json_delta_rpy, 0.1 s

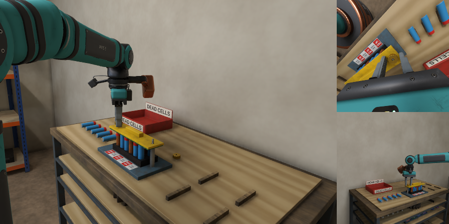R 602 7 115, 0 0 -100, 91 42 0, 36. Base. Camera -169 -297 377, 95 16 -26, 18 -98 5

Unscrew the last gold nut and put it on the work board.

{"arm": {"position": {"x": -0.3, "y": -0.5, "z": 0.3}, "rotation": {"roll": 0.1, "pitch": 0.0, "yaw": -11.6}}}
